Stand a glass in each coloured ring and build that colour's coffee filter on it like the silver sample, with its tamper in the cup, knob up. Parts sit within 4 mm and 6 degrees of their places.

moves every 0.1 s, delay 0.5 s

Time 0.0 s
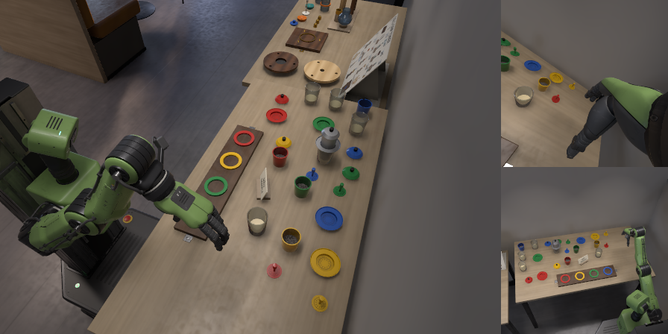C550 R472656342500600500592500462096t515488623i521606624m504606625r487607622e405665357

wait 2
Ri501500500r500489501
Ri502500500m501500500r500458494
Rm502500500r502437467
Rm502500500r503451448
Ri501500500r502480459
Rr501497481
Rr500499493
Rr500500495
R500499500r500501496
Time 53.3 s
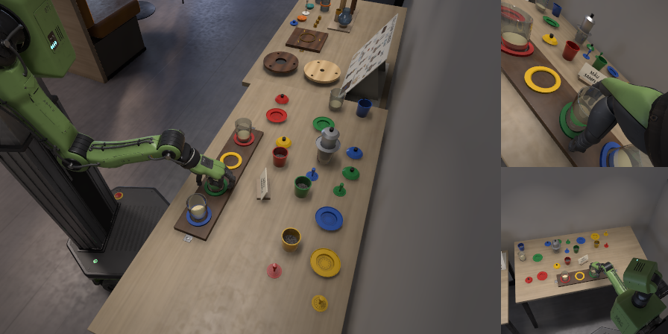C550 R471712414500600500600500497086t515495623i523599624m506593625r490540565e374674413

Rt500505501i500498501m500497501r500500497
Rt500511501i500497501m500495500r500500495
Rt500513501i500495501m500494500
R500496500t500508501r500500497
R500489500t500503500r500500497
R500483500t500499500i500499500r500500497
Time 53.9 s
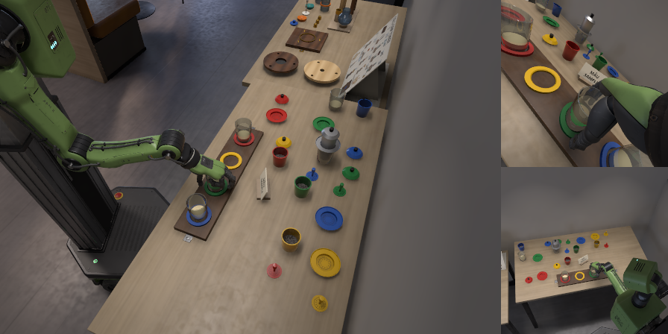C550 R471712414500600500600500497081t515499624i523596625m506593625r490540571e374674413

R500480500t500498499m500501500r500500497
R500475500t500497500i500499500m500504501r500500497
R500470500t500493499i500501499m500507500r500500502
R501471500r500500504
R500476500
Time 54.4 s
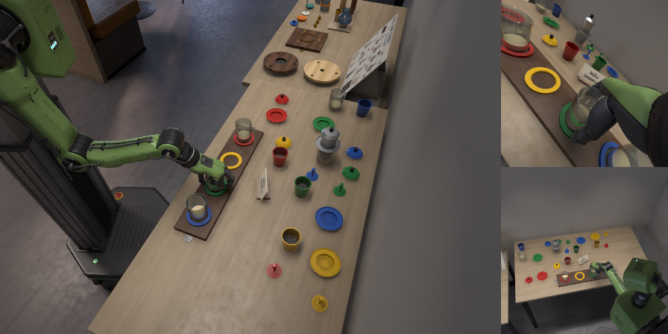C550 R471710414500600500600500497067t515508625i524593626m506587625r490540565e375674413

R500484500
Rt500499500
hold
hold
R500500501499499500500t500501500i500499500m500498500
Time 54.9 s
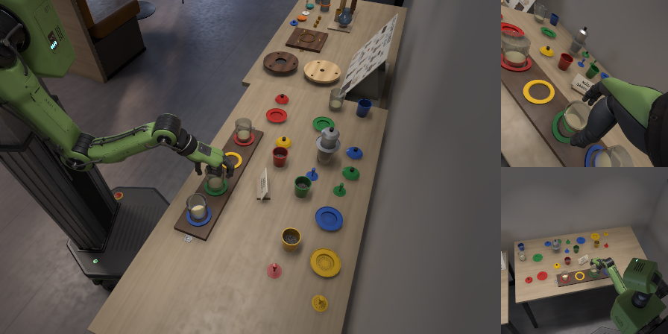C550 R471697414500600500600500497076t515502624i523593625m506593625r490540565e378673413

R500501504497494500500
R501502507494489501500
R501503508493487501500t500501500
R501505507494488501500
R500509505495491501500
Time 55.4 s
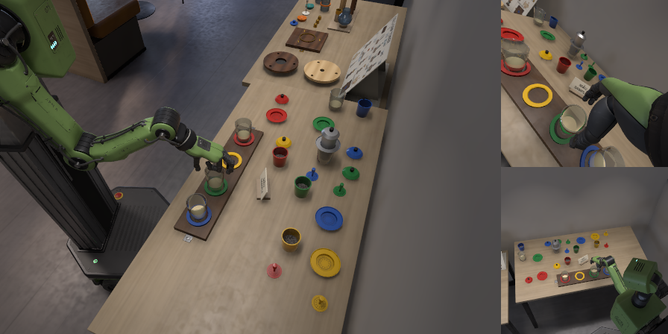C550 R471693413500600500600500497078t515500624i524593625m506594625r490540566e379673413

R500511502497495501500
R499512500499498500500
R500512499t500506500i500494500m500496500
R500511499t500513500i500486500m500488500
R500508499t500513500i500487500m500488500
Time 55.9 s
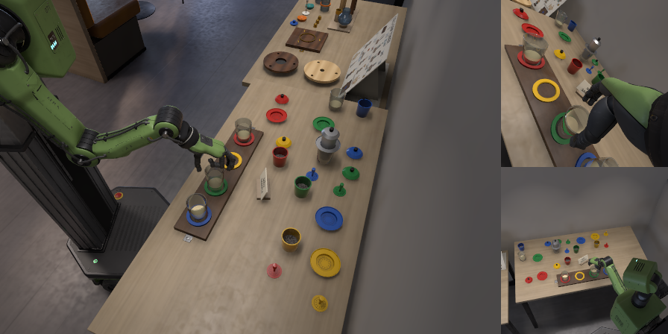C550 R471695416500600490599502516076t515502624i523592625m506592625r490540566e380673416

R500505499500500500500t500501500i500499500m500496500
Rt500504500i500499500r500500499
Rt500510499i500496500m500498499r500500497
R500500500t501514499i500494500m500495499
Ri499494500r500500497
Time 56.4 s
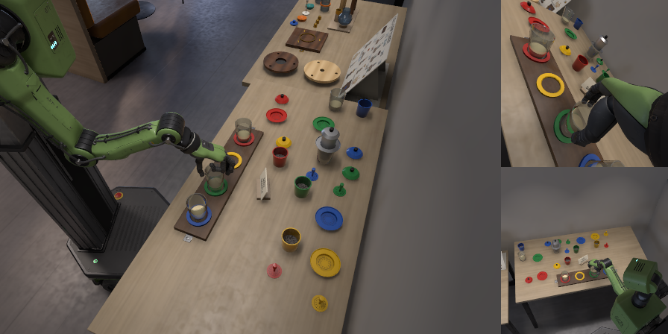C550 R471701416500599488598503519058t515510624i523582625m506584625r490540566e379673416

Rt501514499i499491499m500492499r500500497
hold
Rr500500497
hold
Rr500501497
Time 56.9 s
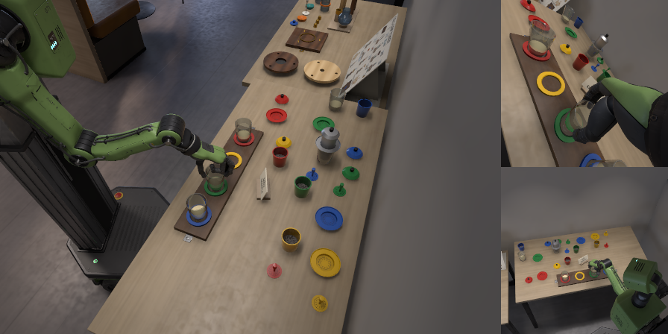C550 R471702416500599488598503519054t515513624i524581625m506583625r490540563e378673416

hold
hold
R500498500i499493500r500501498
R500496500501501500500
R500494499503506499500
R500494497506511499500
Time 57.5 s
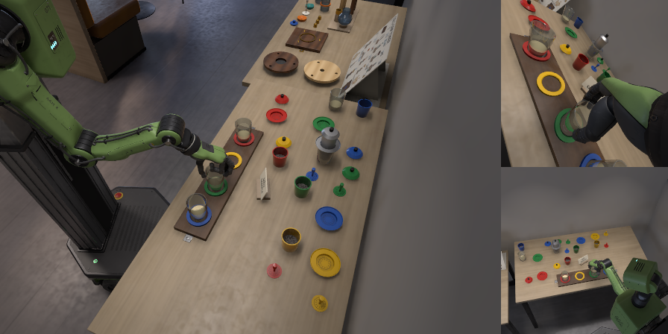C550 R471702416500599488598503519053t515513624i524580625m506581625r490541559e378673416

R499495496508513499500
R499495496507512499500
R500497498504508499500
R500499499502503500500
hold
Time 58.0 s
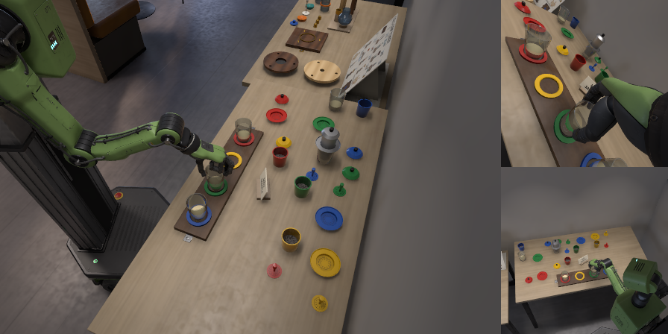C550 R471700416500600491599501513053t515513624i524580626m506581625r490542556e378673416

hold
R499503500
R499507499
R499508499
R500506500
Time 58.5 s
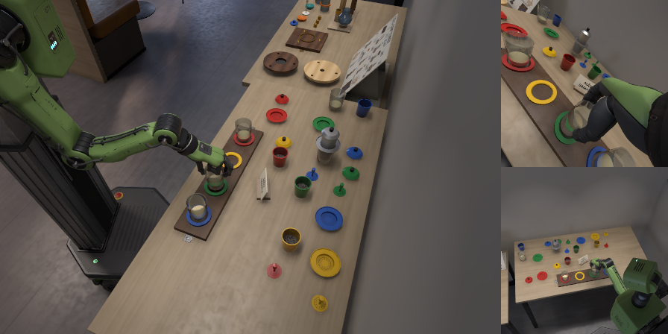C550 R471699415500600500600500499053t515513624i524580626m506581625r490542556e378673414

R500503500500500500500
hold
R500501500
hold
Rt500511499i500494499m500495499r500501500
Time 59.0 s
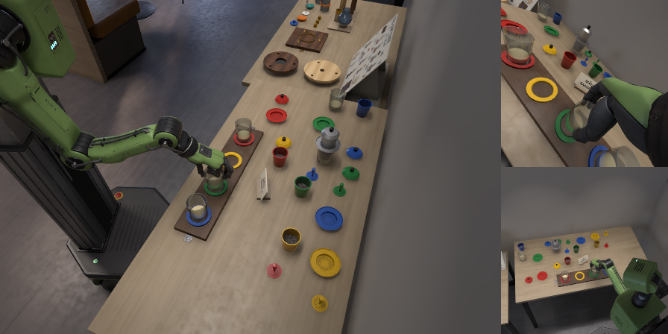C550 R471701415500600500600500499053t515513624i524580626m506581625r490542556e377674414

Rt500504500i500498500m500498500r500501500
R500500500t500499500i500501500m500501500r500499500
Rt500498500i500502500m500502500r500499500
R500499500t500497500i500503500m500503500
R500492500t500496500i500504500m500504500
R501484500t500491500i500509500m500509500r500499504
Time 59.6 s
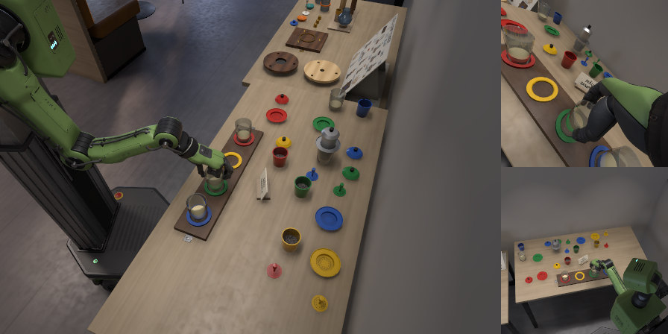C550 R471702415500600500600500499053t516513624i524580625m506581625r490543556e377674414

R503476499m500507500r500499505
R508473497500501500500t499495500r500499505
R517478493500503500500r500499506
R525487490500504500500
R531495488500504500500r500500503
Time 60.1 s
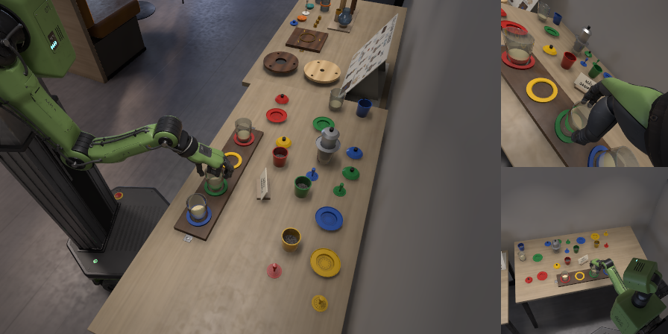C550 R471700415500600500600500499063t516508625i524585626m506586625r490542556e377674414

R534500487500504500500r500500502
R528502488500503500500r500500501
R519501492500502500500
R509500496
R503500498500501499500
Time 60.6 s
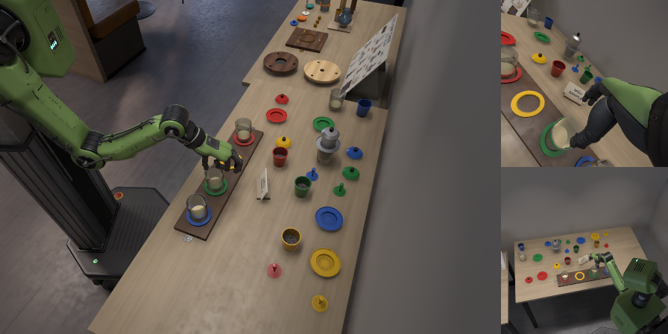C550 R479689411500600500600500494076t515501625i524592626m506592625r490540565e386670412

hold
hold
hold
B506500506
B516500518
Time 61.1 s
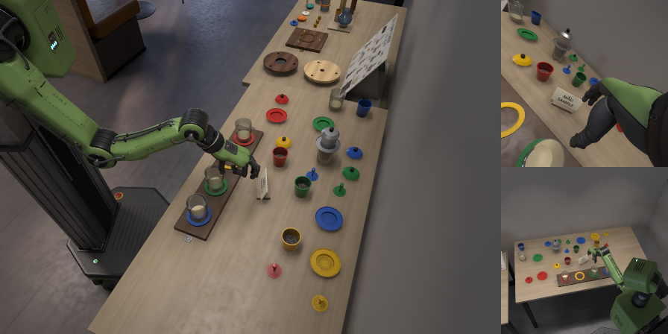C550 R490690407499600500600501490076t515501625i524592626m506592625r490540566e397665409

B529501531
R504502502 B540501543
R504502502 B549502552
B555503560
R501500502 B561504566
R500500502500499500500 B565504568
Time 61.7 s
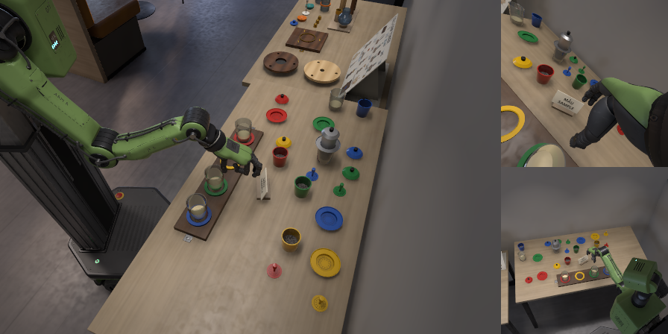C550 R493689410501600500600499492076t515501625i524592626m506592625r490540566e401666410

B566504569
B565504569
R500500501500500500500 B562504566
B556504560
R498498500 B549503552
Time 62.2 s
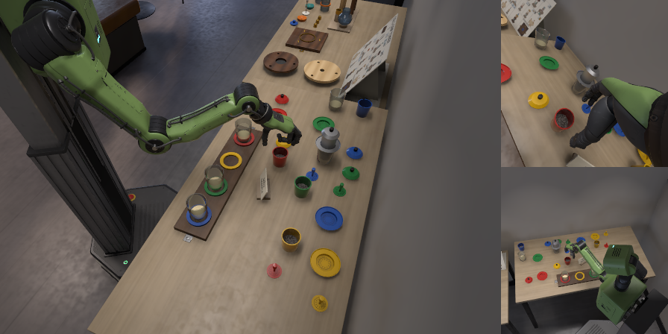C550 R527690444500600501599500512076t515501625i524592626m506592625r490540566e436666425

B540502541
B530501530
R498499498 B518501519
hold
R498498497
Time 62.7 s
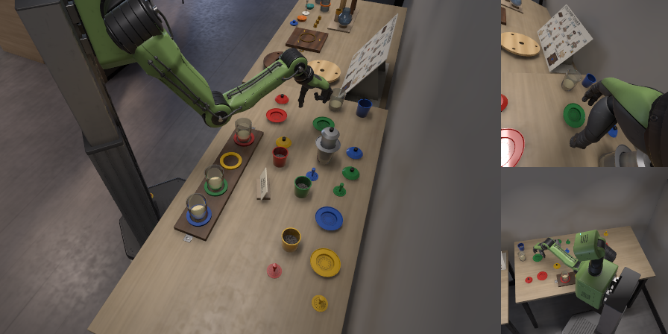C550 R558690495500600500593500538076t515501625i524592626m506592625r490540566e475665453

hold
hold
hold
hold
hold
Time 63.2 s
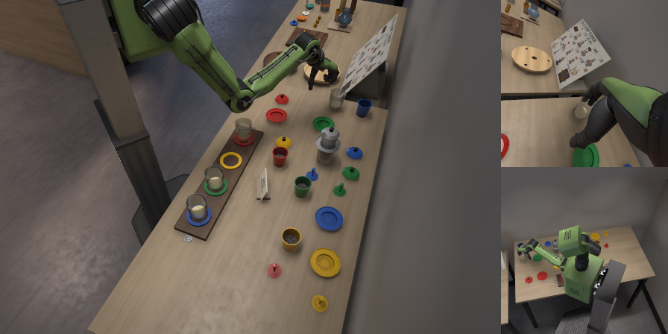C550 R567690517500600500589500546076t515501625i524592626m506592625r490540566e488666467

hold
hold
hold
R511503502500501500500
R523505504500503500500
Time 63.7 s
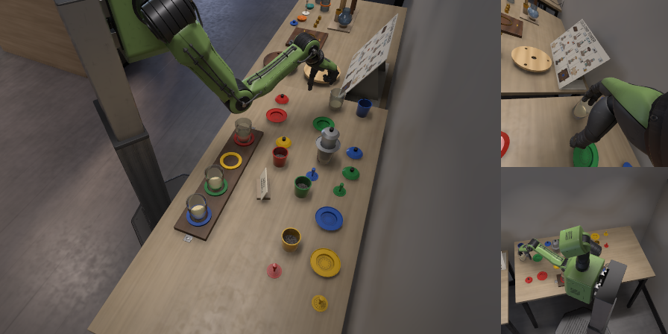C550 R567690516500600500589500546076t515501625i524592626m506592625r490540566e488666466

R536507505500504500500
R543509506500504500500
R538508506500503500500
R527506504500502499500
R513503501
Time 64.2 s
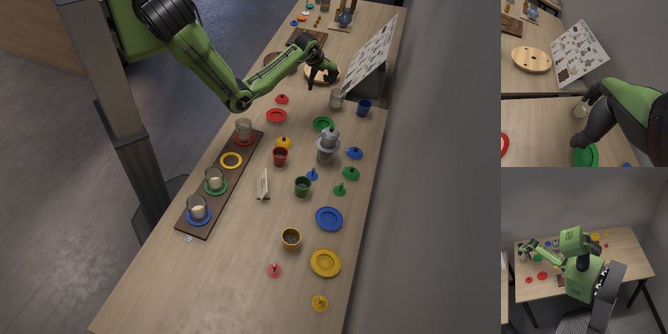C550 R568690517500600500589500546076t515501625i524592626m506592625r490540566e489665467

R504500500
hold
hold
R500509500500500500500
R500518501
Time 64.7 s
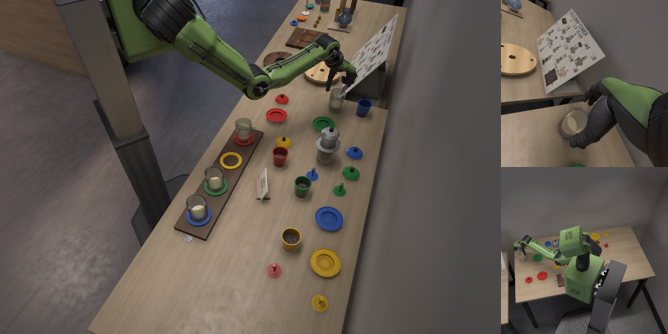C550 R587695520500600500591500540076t515501625i524592626m506592625r490540566e502655472

R499523501
R500522501t500503500i500497500m501496500
R500517500500500500500t500511500i500489500m501488500
R500510500i500489500m500488500
R500504500t500510500i500489500m500490500
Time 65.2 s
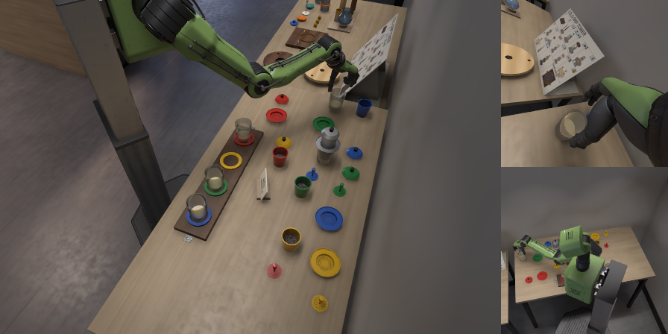C550 R588696520500600500592500540076t515501625i524592626m506592625r490540566e503654472

Rt500497500i500495500
Rt500501500i499500500m500499500
Rt500508499i499499499m500497499r500500498
Rt501515499i499496499m500496499r500500497
Ri500495500m500495499r500500497
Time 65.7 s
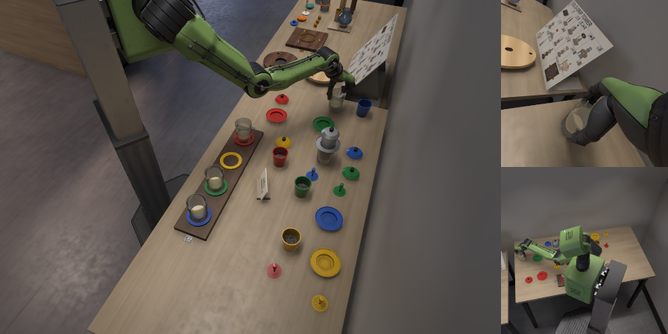C550 R588706520500600500591500541058t515509625i524582626m507582625r490540566e503654472

Rt501514499i500492500m500492499r500500497
Rm500491498r500500497
Ri499492499r500500497
Rt500515499i499493499r500501497
hold
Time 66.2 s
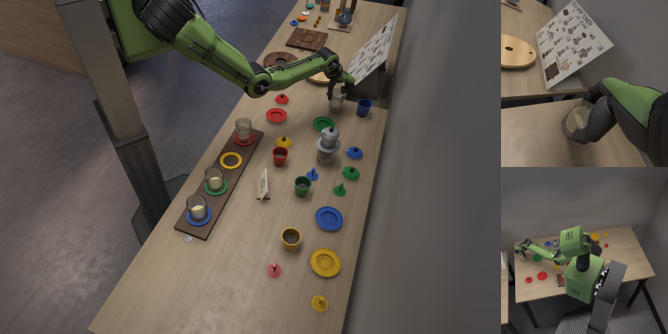C550 R588706520500600500591500541054t515511624i523579625m507580625r490540564e503654472

Rm499493499r500501497
R500499500
R499493500
R498485500r500501499
R494478499
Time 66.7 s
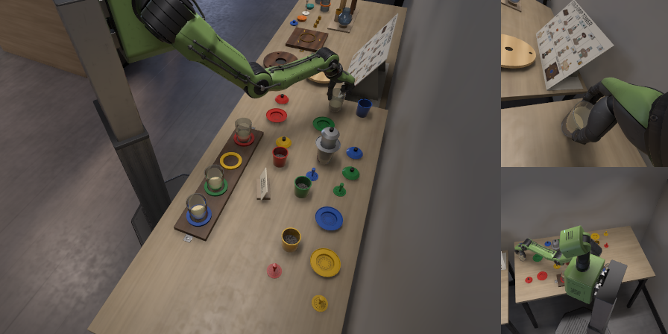C550 R588706520500600500591500541053t515511625i524578626m507579625r490541559e503654472

R488474498
R479477497500499500500
R470482496500498500500
R461487494500496500500
R456489493500495500500
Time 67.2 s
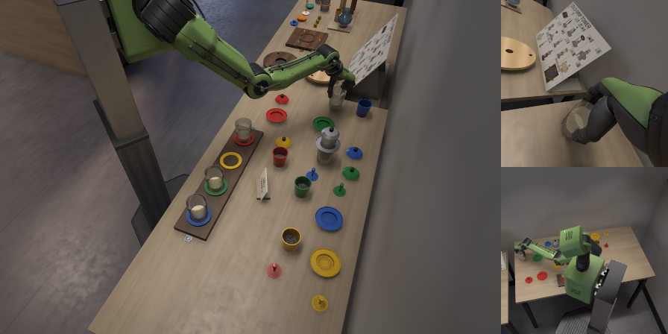C550 R587702520500600500591500540053t515511625i524578626m506579625r490542556e502655472

R454490492500495501500
R455490493500495501500
R459491494500495501500
R465492495500495501500
R474494496500496501500
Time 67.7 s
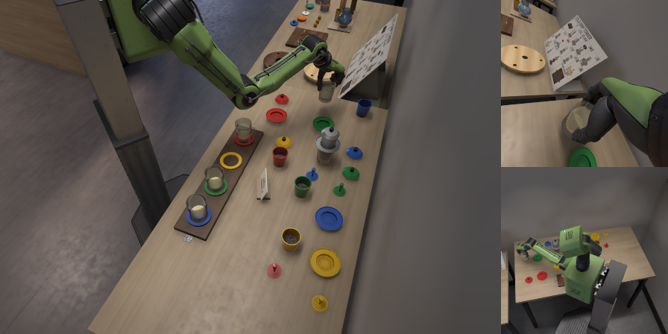C550 R572692517501600500590499544053t515511625i524578626m506579625r490542556e493662468

R482496498500497500500
R491498500
R497499500
hold
hold
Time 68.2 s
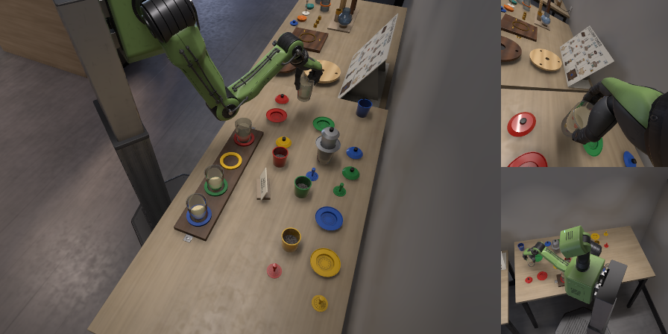C550 R551687513500600500586500552053t515511625i524578626m506579625r490542556e477671464

B499500499
B493500494
B481500484
R498498499500500500500 B468501476
R496497497 B456501471
B447501464
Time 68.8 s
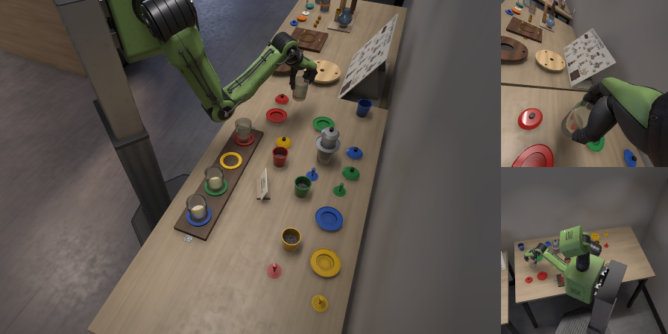C550 R547687513500600500585499553053t515511625i524578626m506579625r490542556e473672463

B441501457
B438501451
R500499499 B438501449
B442501450
B448501455
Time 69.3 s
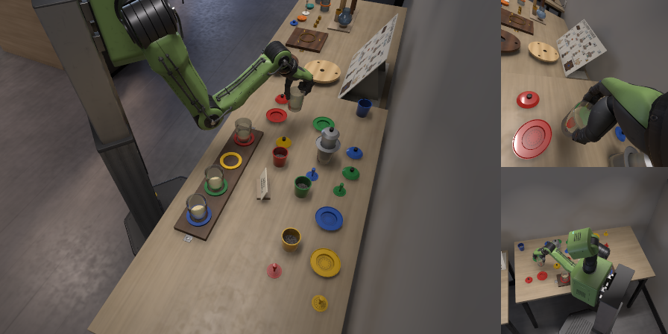C550 R540687494500600500589500545053t515511625i524578626m506579625r490542556e461672452

B457500462
R502501502 B468500472
B481499482
R503501501
hold
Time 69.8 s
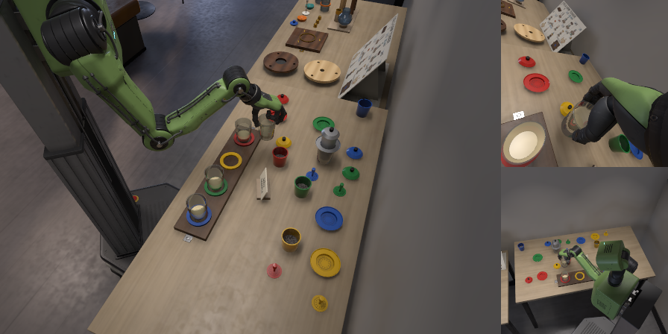C550 R511686456500600500596500528053t515511625i524578626m506579625r490542556e426672429

hold
hold
R498498500
hold
hold
